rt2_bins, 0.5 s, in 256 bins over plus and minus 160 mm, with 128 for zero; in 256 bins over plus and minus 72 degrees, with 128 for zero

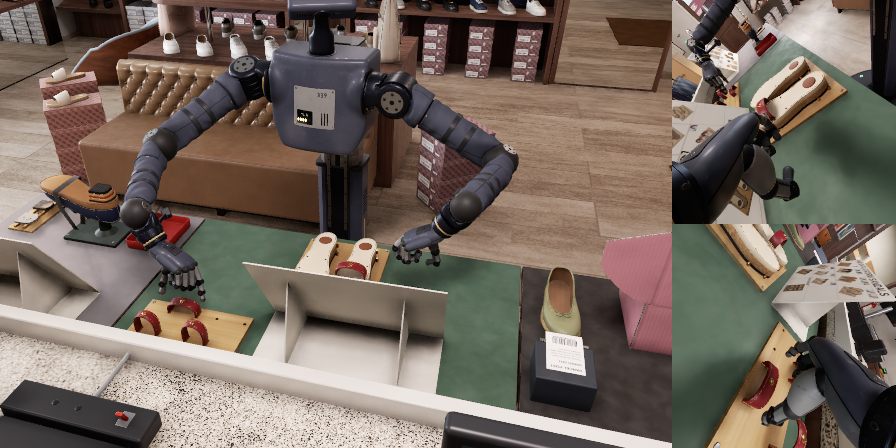R 652 -143 75, 26 3 -97, -8 100 0, 64, tips 15 -7 124, 15 100 125, 6 44 74, -10 41 66, -21 39 59. L 385 374 99, 0 0 -100, -8 100 0, 27, tips 17 -18 106, 16 -77 107, 6 -43 74, -10 -40 66, -21 -39 59. Camera 1548 599 988, -78 -30 -55, -34 94 -1

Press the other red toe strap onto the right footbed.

0 129 126 108 128 128 128 85 128 128 128 128 128 128 128 128 128 128 128 128 128 128 128 128 128 128 128 128 128 182 128 128 128 128 128 128 128 128 128 128 128 128 128 128 128
